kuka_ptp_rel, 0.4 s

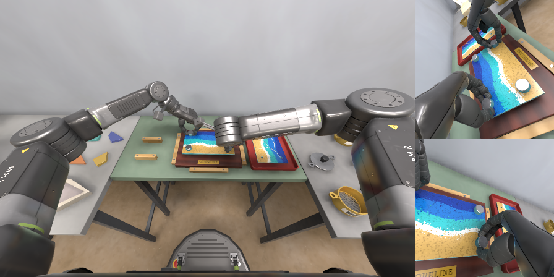R joints 96 26 -104 115 56 -96 121, 446 -89 65, 0 1 -100, 87 -49 0, 17, tips 14 31 124, 24 62 125, 6 62 125, -10 43 56, -22 42 51. L joints 82 31 -82 75 108 -64 -50, 534 80 65, 0 0 -100, -5 100 0, 16, tips 17 -31 124, 24 -61 125, 5 -62 125, -10 -42 56, -22 -42 51. Torso joints 294. Base. Head 0 46. Camera 91 0 522, 66 0 -75, 0 -100 0

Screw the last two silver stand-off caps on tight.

R: PTP_REL {A1 7.31, A2 -11.85, A3 -8.47, A4 -16.38, A5 25.94, A6 -4.02, A7 30.98}
R: GRIP(1.5)
R: SET_thumb({thumb_x 1.7, thumb_y -0.1, thumb_z 0.2})
L: PTP_REL {A1 2.58, A2 -16.01, A3 -0.03, A4 -27.59, A5 5.33, A6 -28.00, A7 -42.73}
L: GRIP(1.0)
L: SET_ring({ring_x 0.5, ring_y -1.5, ring_z -0.6})
SET_torso({t1 -0.9})
